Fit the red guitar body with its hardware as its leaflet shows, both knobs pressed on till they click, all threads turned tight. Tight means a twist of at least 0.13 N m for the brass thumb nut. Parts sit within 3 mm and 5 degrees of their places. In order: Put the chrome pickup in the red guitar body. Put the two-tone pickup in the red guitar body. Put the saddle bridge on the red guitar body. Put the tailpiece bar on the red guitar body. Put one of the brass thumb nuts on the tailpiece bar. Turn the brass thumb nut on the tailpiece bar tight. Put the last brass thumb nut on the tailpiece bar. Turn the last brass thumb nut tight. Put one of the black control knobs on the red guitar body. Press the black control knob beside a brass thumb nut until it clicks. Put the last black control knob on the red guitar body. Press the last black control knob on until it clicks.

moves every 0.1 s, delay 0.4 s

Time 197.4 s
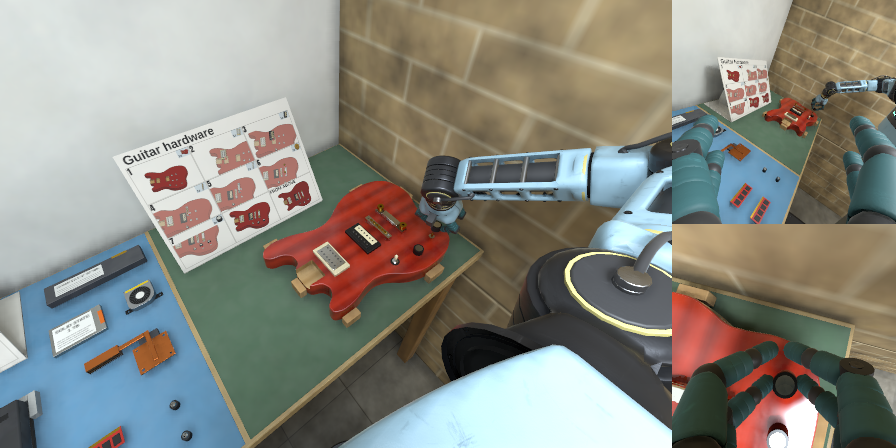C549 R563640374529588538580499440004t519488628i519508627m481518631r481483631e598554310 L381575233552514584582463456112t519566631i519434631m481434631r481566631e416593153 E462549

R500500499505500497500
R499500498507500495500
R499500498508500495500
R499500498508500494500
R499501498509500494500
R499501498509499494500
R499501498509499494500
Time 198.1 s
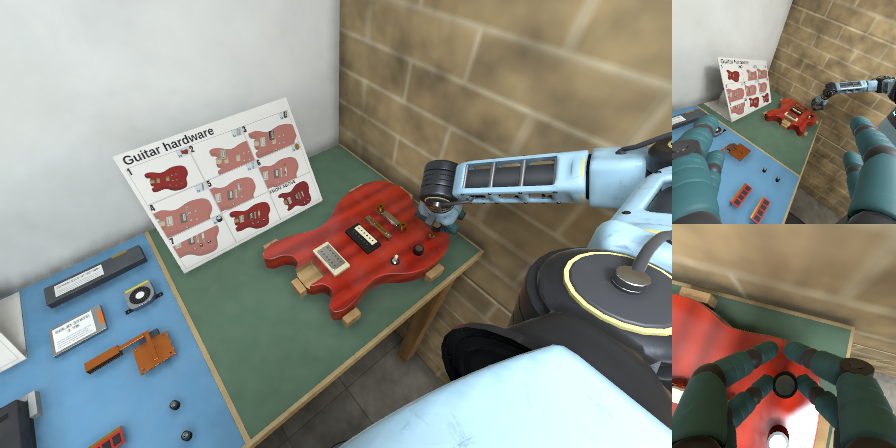C549 R563639374532585542580500440004t519488628i519508627m481518631r481483631e597554311 L381575233552514584582463456112t519566631i519434631m481434631r481566631e416593153 E462549

R499500498509500494500
R499500498509500494500
R499501498509500494500
R499501498508500494500
R499502498507500495500
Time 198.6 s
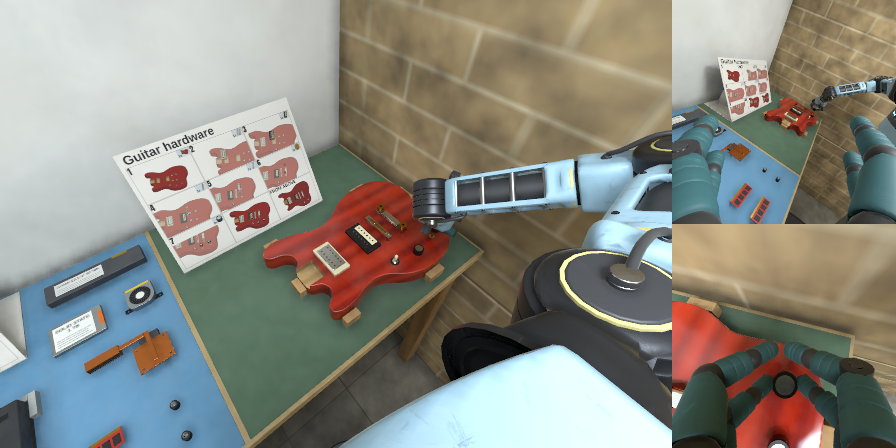C549 R562640374538577552581500441004t519488628i519508627m481518631r481483631e595555313 L381575233552514584582463456112t519566631i519434631m481434631r481566631e416593153 E462549

R499503498506500496500
R500503499
R500503499
R501503499
R501504499
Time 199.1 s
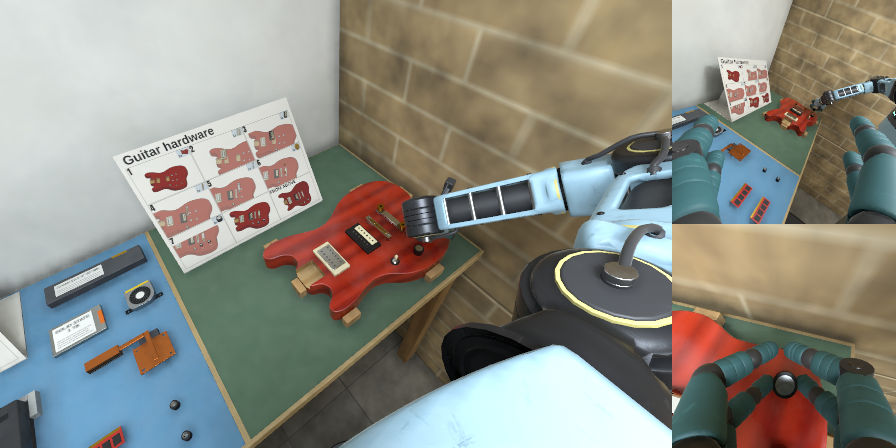C549 R562640374544567560581500441004t519488628i519508627m481518631r481483631e593557316 L381575233552514584582463456112t519566631i519434631m481434631r481566631e416593153 E462549

R501505499
R501507499
R501507499
R500507499
R500505499
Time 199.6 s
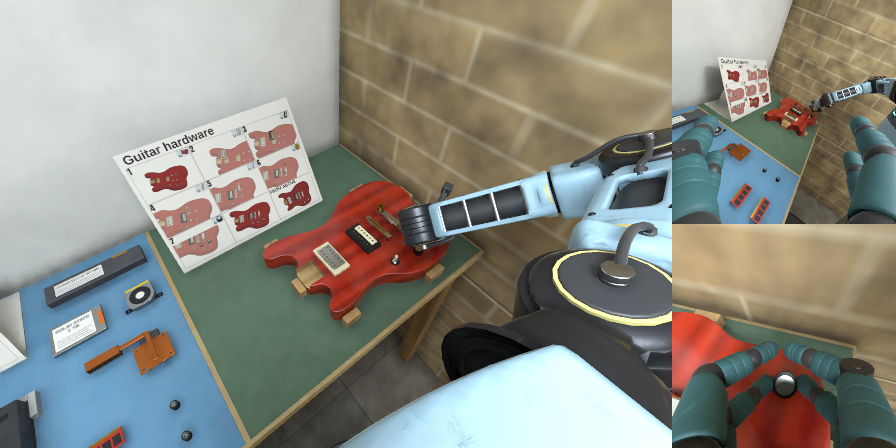C549 R562642374545565562581501441004t519488628i519508627m481518631r481483631e592558317 L381575233552514584582463456112t519566631i519434631m481434631r481566631e416593153 E462549

hold
hold
hold
R500499499
R500495499501500500500
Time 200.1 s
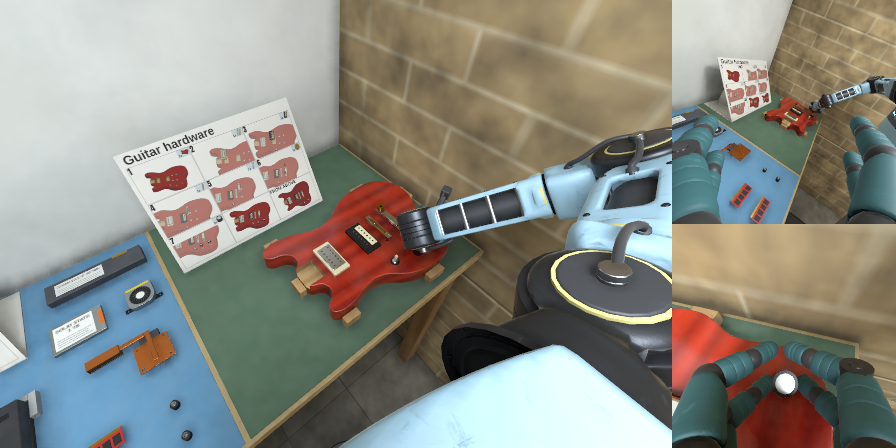C549 R562644374545565562581501441004t518488628i519508627m481518631r481484631e591559318 L381575234552514584582463456112t519566631i519434631m481434631r481566631e416593153 E462549

R500492499
R501490500
R501490500500500500500
R501492499
hold
